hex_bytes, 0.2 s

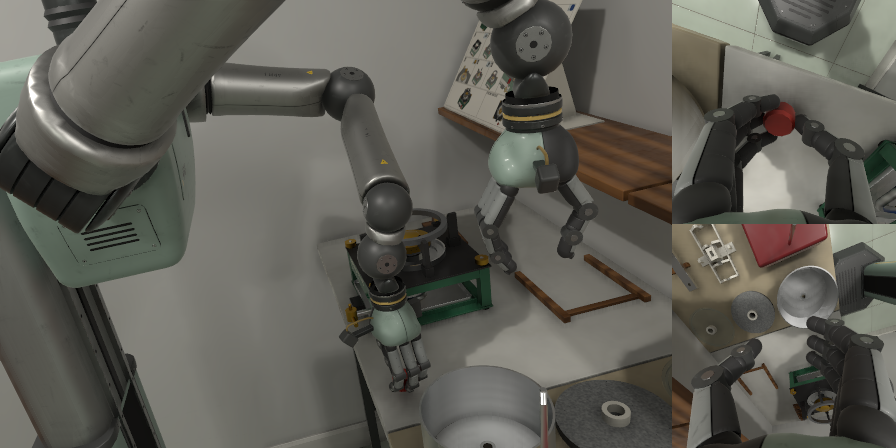R 183 305 567, -1 100 0, -100 -1 9, 51, tips 0 -35 145, 23 33 146, 0 34 147, -23 33 147. L 9 613 756, 1 100 0, -40 0 92, 29, tips 0 19 144, 23 -14 144, 0 -28 147, -23 -14 144. Base. Camera 1448, -7 38 92, 99 17 0

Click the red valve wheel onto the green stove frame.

8037FC80280080080097380080080080080080080080080080080080080C98A67480180193BE2A80081D8018008008008008307E8800800800800800800
